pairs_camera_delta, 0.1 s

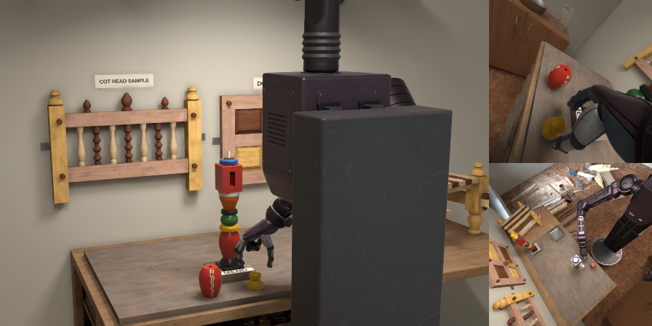R 28 250 1600, 0 98 18, -99 -3 14, 57, tips 13 5 105, 19 75 106, 5 74 105, -8 34 56, -18 33 51. Base. Camera 631, 0 -98 -19

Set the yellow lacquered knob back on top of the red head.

position x=+0 y=+1 z=+0 rotation rx=+0.2 ry=-0.4 rz=-0.5 thumb thumb_x=+0 thumb_y=+0 thumb_z=+0 index index_x=+0 index_y=+0 index_z=+0 middle middle_x=+0 middle_y=+0 middle_z=+0 ring ring_x=-1 ring_y=+0 ring_z=-1 little little_x=+0 little_y=+0 little_z=+0
